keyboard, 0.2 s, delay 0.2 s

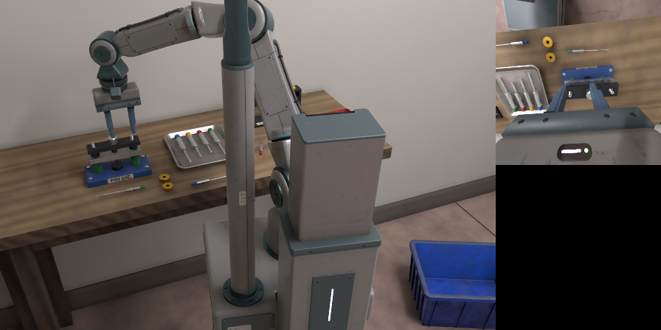R -338 654 1151, 1 100 -1, -93 0 -36, 44. Base. Camera 808, -1 56 83, 100 1 0

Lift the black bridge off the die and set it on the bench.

> a7 f18 w3
